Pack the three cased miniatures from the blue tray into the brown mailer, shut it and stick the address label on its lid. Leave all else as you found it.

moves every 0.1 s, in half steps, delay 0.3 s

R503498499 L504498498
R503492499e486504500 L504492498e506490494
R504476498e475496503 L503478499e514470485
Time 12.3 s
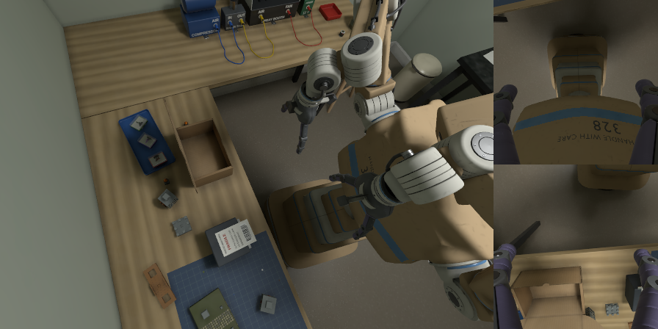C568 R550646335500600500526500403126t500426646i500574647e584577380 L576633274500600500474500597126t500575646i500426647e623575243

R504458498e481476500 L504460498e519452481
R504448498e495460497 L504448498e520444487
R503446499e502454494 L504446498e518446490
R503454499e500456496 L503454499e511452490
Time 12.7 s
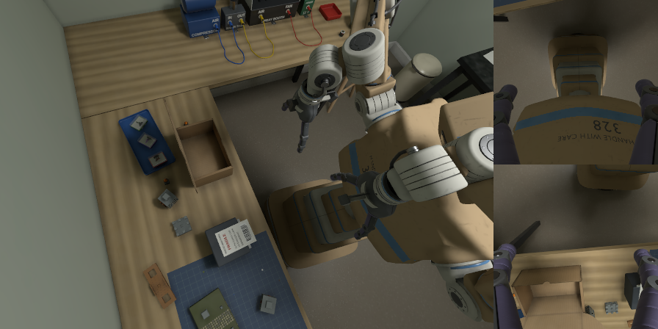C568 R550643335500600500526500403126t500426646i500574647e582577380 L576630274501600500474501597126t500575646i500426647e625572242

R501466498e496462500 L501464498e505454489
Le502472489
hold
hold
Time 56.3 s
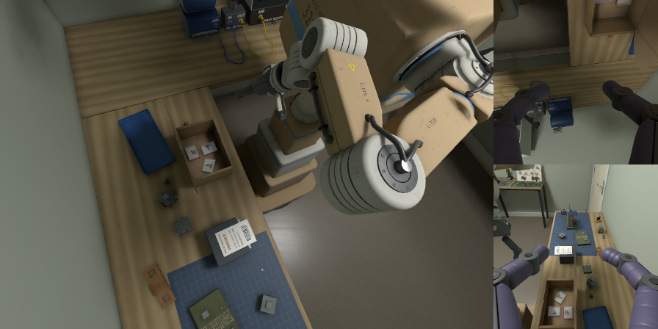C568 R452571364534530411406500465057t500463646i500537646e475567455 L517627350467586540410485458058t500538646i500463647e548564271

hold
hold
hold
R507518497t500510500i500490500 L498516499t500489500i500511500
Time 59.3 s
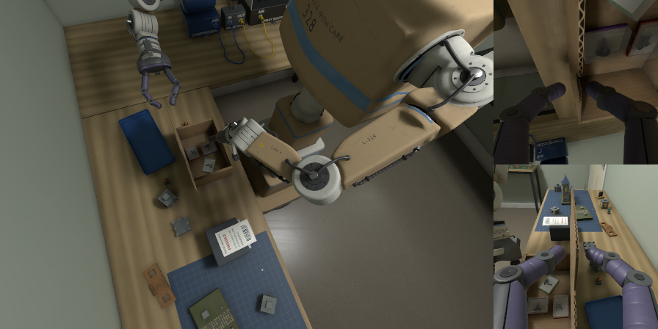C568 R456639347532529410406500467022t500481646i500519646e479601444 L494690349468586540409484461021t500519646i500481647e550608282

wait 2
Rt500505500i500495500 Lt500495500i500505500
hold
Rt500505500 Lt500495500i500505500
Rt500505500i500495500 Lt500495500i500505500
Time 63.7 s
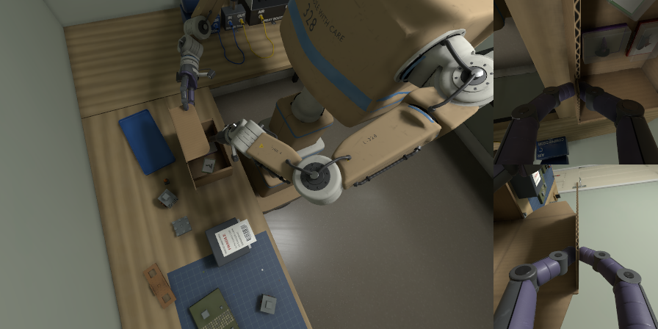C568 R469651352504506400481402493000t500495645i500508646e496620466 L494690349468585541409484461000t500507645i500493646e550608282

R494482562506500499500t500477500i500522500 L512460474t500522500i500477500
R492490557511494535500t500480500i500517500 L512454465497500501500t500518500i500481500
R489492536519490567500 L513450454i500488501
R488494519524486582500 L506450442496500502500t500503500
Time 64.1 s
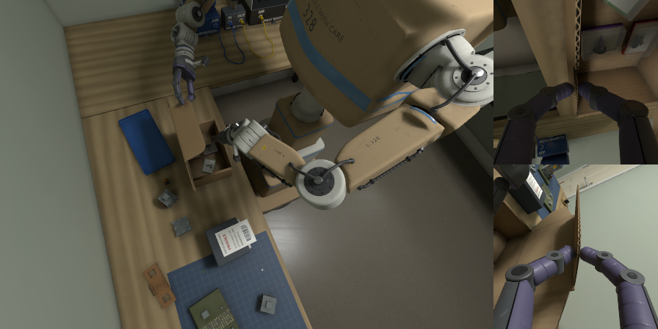C568 R467646355507514401457411485007t500489646i500513646e493616470 L496686347468585541409484461007t500512645i500488646e551606278

R489498514527482584500 L502452433495500504500
R490498512530476583500 L502452430495498504500
R488500511530472580500 L501454432493498503500
R486500510531468579500 L499456431492500505500
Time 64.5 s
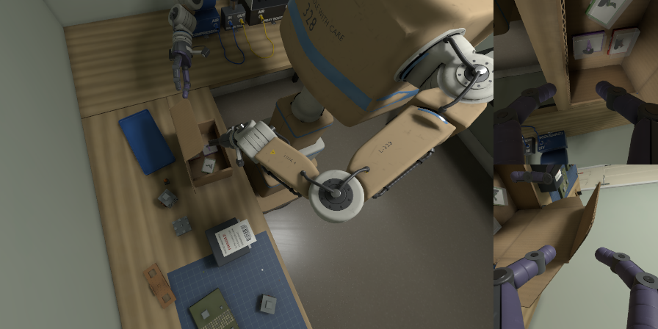C568 R465645364505527404494404472043t500470646i500530646e492608477 L497677338467586539409482461043t500530646i500470647e555599270

R487502509532464577500e471456482 L498458428492500505500
R486502508532460572500 L497460430492498505500
R487502506533456571500 L494462427492498505500
R488504504534454566500 L489464431492498505500
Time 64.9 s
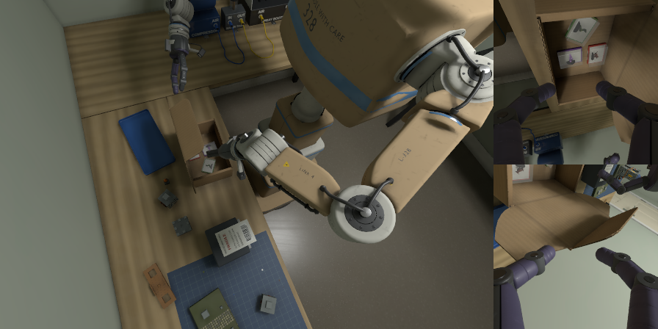C568 R461646367500548412554426459044t500469646i500530646e487599477 L497667323464586535410478462044t500531646i500470647e560592261

R486504503535450567500 L483464430492498505500
R485506502536446563500 L478468434492500505500
R485506502538444560500 L473470438493500503500
R485506502538442555500 L473476445493498503500
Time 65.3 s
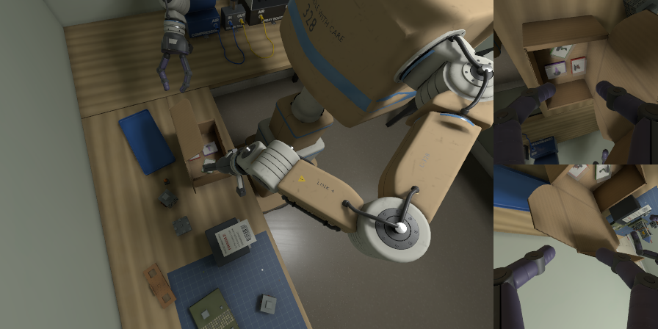C568 R458648368496566425592473471044t500469646i500530646e482591472 L495660308460587530412473462044t500531646i500470647e566585256

R485506502537442550500 L472478454e493478503
R483506501530454535500 L478484467
R485506502521468523500 L482488479497500501500
R491504504511484512500 L490494489
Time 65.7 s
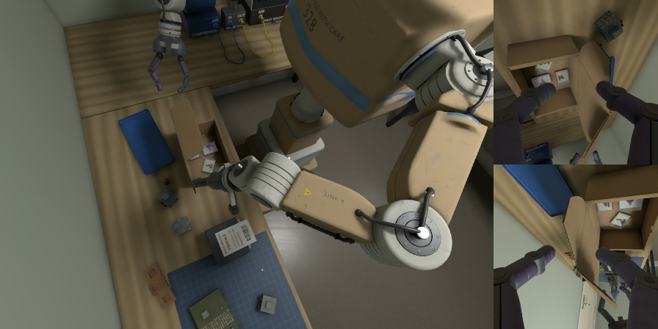C568 R454650369491580441598518510044t500469646i500530646e477584462 L489654295458587525413469463044t500531646i500470647e567581254

L497496498499500502500
R502498501500500500500
hold
hold
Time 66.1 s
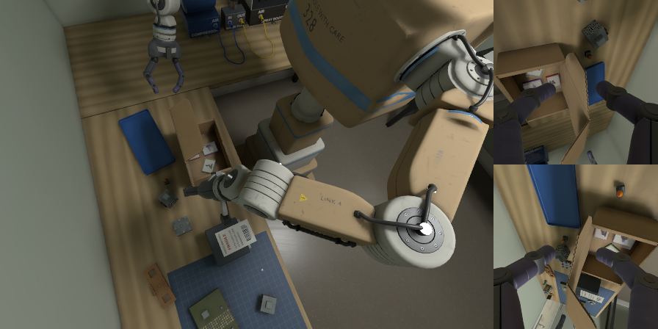C568 R450652370488587452587532537044t500469646i500530646e475579455 L485652289458587524413468463044t500531646i500470647e565578255

hold
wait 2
L502498504
hold
hold
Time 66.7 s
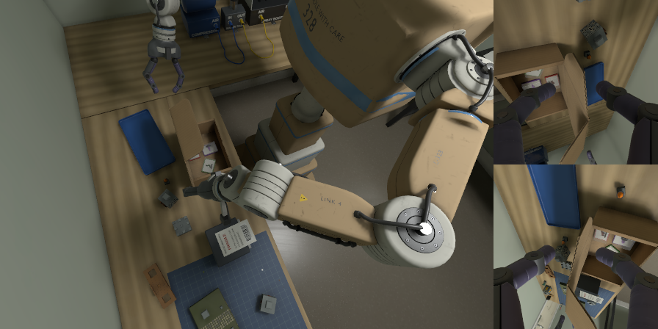C568 R450652370488587452587532538044t500469646i500530646e475579454 L485652289457587524413467463044t500531646i500470647e566578255

hold
R507508500500506500500t500504500i500495500 L491508504500504500500t500496500i500505500
R511520498500510500500 L478518505500508500500
R508530491500508500500t500504500 L474528507500508500500t500496500i500505500
R502532485499504502500t500504500i500496500 L479532510t500496500i500505500
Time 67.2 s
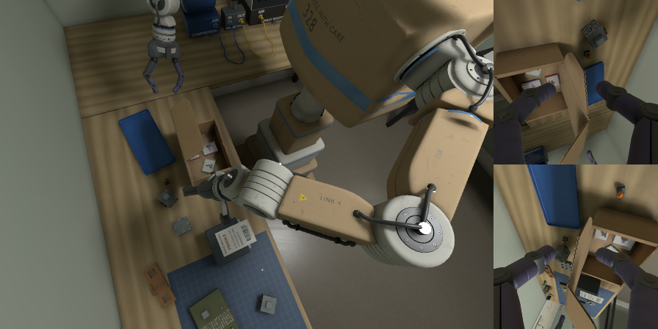C568 R450652370488587452587532538044t500469646i500530646e475579454 L485652290457587524413467463044t500531646i500470647e565579255

R501530484t500504500i500496500 L486530510t500496500i500505500
R499522487t500504500i500496500 L490522508t500496500i500505500
R500512493t500504500i500496500 L497512505t500496500i500505500
Rt500504500i500496500 Lt500496500i500505500
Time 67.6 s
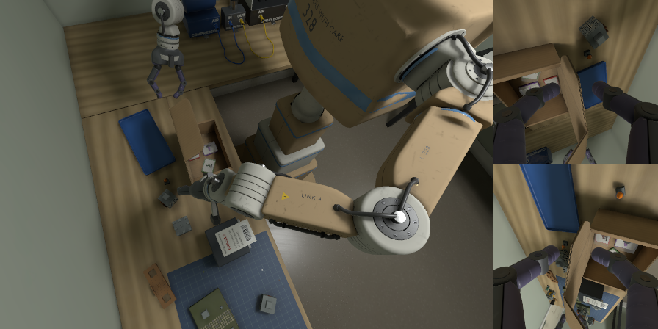C568 R451658368486587453589532533034t500474646i500525646e475583452 L480658291459587526411468467033t500526646i500476647e560581259

Rt500504500i500496500 Lt500496500i500505500
Rt500504500i500496500 Lt500496500i500505500
Rt500504500i500496500 Lt500496500i500505500
Rt500504500i500496500 L502498501t500496501i500505500
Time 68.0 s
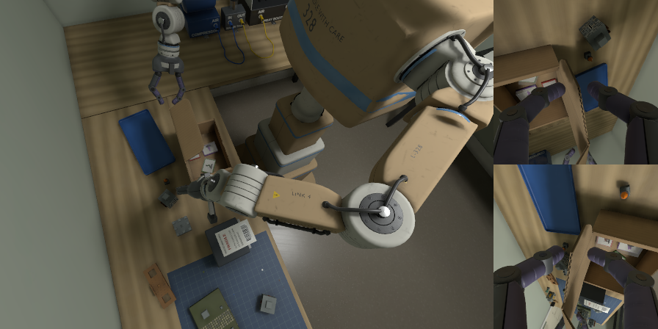C568 R451662366485587453589533533024t500479646i500520646e475585450 L478662292458587526411468467022t500520646i500482647e559584261

Rt500504500i500496500 Lt500496501i500505500
Rt500504500i500496500 Lt500495500i500506500
Rt500504500i500496500 Lt500494500i500506500
Rt500504500i500496500 Lt500494500i500506500
